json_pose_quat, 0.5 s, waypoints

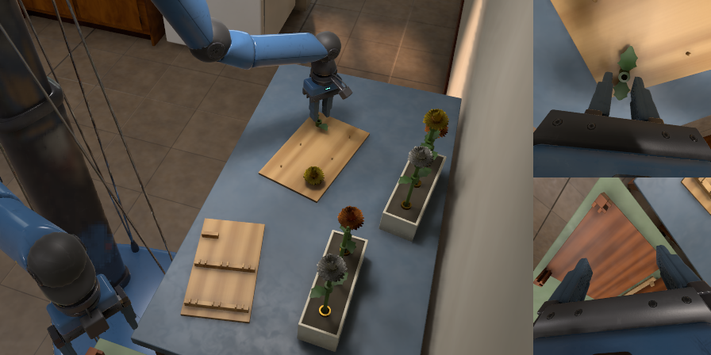R 441 -216 210, 7 0 -100, 20 98 1, 94. L 270 623 50, 0 0 -100, -38 -92 0, 29. Base. Camera 905 -324 1048, -44 50 -75, 75 66 0
{"right": {"position": [0.441, -0.216, 0.210], "rotation": [0.035, 0.100, 0.994, 0.004], "gripper": 0.094}, "left": {"position": [0.270, 0.623, 0.050], "rotation": [0.001, -0.981, 0.194, 0.000], "gripper": 0.029}, "base": [0.000, 0.000, 0.000]}

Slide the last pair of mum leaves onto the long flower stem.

{"right": {"position": [0.440, -0.215, 0.210]}, "left": {"position": [0.269, 0.620, 0.026], "rotation": [0.003, -0.980, 0.198, 0.002]}}
